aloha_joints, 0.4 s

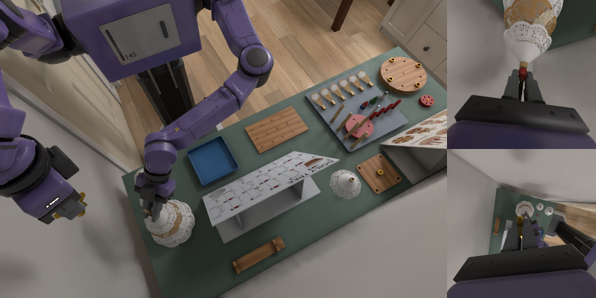R joints 143 -2 15 42 23 -122 -66, 601 -205 588, 9 -17 -98, -88 -47 0, 10. L joints 80 6 91 80 -111 -59 55, 580 -171 266, 50 -50 -71, 71 71 0, 16. Torso joints 816. Camera 768 14 973, -38 10 -92, 39 92 -6
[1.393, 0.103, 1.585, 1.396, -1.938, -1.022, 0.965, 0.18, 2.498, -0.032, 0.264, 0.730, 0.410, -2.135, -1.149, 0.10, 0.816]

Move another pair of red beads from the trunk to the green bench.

[1.517, 0.103, 1.670, 1.417, -1.760, -1.157, 0.958, 0.00, 2.498, -0.032, 0.264, 0.729, 0.411, -2.136, -1.149, 0.00, 0.815]
